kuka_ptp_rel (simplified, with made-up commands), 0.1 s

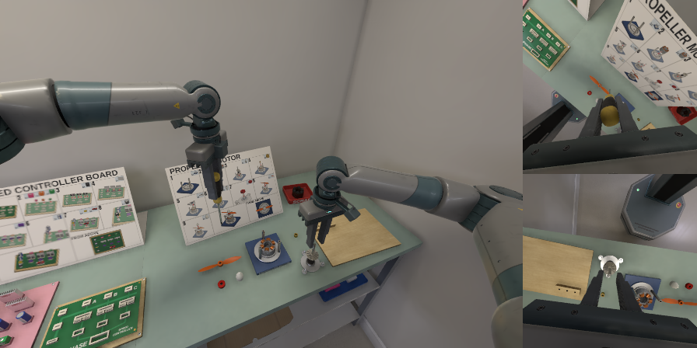R joints 71 53 -74 121 80 -96 57, 509 -270 124, 0 0 -100, -17 99 0, 31. L joints 109 16 -101 88 -72 85 133, 620 17 287, 0 0 -100, 89 -46 0, 29. Torso joints 775. Base. Camera 143 -19 667, 80 -17 -57, -20 -98 0

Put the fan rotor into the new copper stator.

R: PTP_REL {A1 -0.56, A2 -0.10, A3 -0.20, A4 -0.17, A5 -0.64, A6 0.40, A7 -0.07}
L: PTP_REL {A1 0.01, A2 0.03, A3 0.00, A4 0.07, A5 -0.01, A6 -0.02, A7 0.03}
L: GRIP(18.7)
